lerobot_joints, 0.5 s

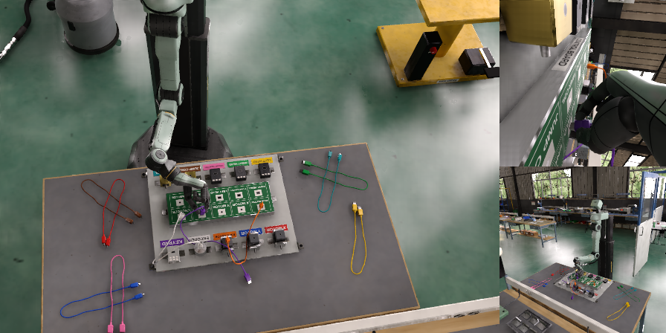R joints 0 -3 104 63 -68 -132, 572 191 860, 79 32 -52, -30 95 13, 0, tips 14 47 146, 26 74 151, 8 54 76, -14 51 67. Torso joints 644. Base. Camera 1405 310 2754, -49 3 -87, -9 99 8
{"j1.pos": -0.2, "j2.pos": -3.0, "j3.pos": 104.1, "j4.pos": 63.3, "j5.pos": -67.5, "j6.pos": -132.0, "grip.pos": 0, "thumb_x.pos": 13.6, "thumb_y.pos": 46.6, "thumb_z.pos": 146.5, "index_x.pos": 26.1, "index_y.pos": 74.1, "index_z.pos": 150.7, "middle_x.pos": 8.3, "middle_y.pos": 54.5, "middle_z.pos": 76.1, "ring_x.pos": -13.7, "ring_y.pos": 51.4, "ring_z.pos": 67.5, "t1.pos": 643.7, "forward.pos": 0.0, "left.pos": 0.0, "turn_left.pos": 0.0}

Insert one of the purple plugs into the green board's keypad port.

{"j1.pos": 0.0, "j2.pos": -2.6, "j3.pos": 103.1, "j4.pos": 63.3, "j5.pos": -67.4, "j6.pos": -132.5, "grip.pos": 0, "thumb_x.pos": 27.7, "thumb_y.pos": 69.6, "thumb_z.pos": 137.6, "index_x.pos": 26.9, "index_y.pos": 44.1, "index_z.pos": 137.4, "middle_x.pos": 8.2, "middle_y.pos": 54.1, "middle_z.pos": 76.4, "ring_x.pos": -13.7, "ring_y.pos": 51.5, "ring_z.pos": 67.4, "t1.pos": 643.5, "forward.pos": 0.0, "left.pos": 0.0, "turn_left.pos": 0.0}
